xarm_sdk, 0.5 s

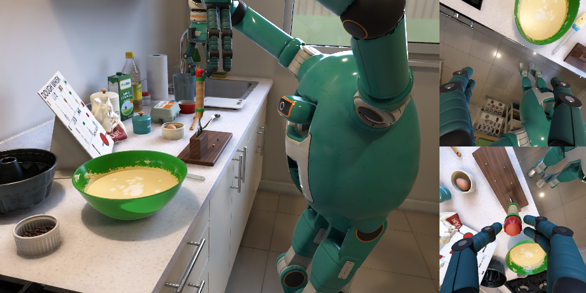R 411 -146 295, 1 0 -100, -68 73 -1, 36, tips 0 -27 145, 12 26 147, -12 26 147. L 424 278 399, 0 1 -100, 0 -100 -1, 126, tips 0 75 145, 12 -74 147, -12 -74 147. Base. Camera 522 978 497, -15 -92 -37, -99 15 2
right.set_servo_cartesian([411.5, -146.3, 294.5, -179.6, 0.1, -136.8])
right.set_gripper_position(242)
right.move_thumb(0.0, -26.9, 145.3)
right.move_index(11.5, 25.8, 146.6)
right.move_middle(-11.5, 26.3, 146.8)
left.set_servo_cartesian([424.3, 278.5, 398.8, -179.7, 0.0, -0.1])
left.set_gripper_position(850)
left.move_thumb(0.0, 75.1, 145.4)
left.move_index(11.5, -74.1, 146.5)
left.move_middle(-11.5, -74.1, 146.5)
base.move(0.0, 0.0, 0.0)

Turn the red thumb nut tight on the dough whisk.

right.set_servo_cartesian([411.7, -143.2, 294.5, -179.7, -0.4, -72.0])
right.set_gripper_position(245)
right.move_thumb(0.0, -26.6, 145.2)
right.move_index(11.5, 25.7, 146.5)
right.move_middle(-11.5, 26.2, 146.7)
left.set_servo_cartesian([423.7, 278.8, 399.9, -179.7, -0.1, -0.1])
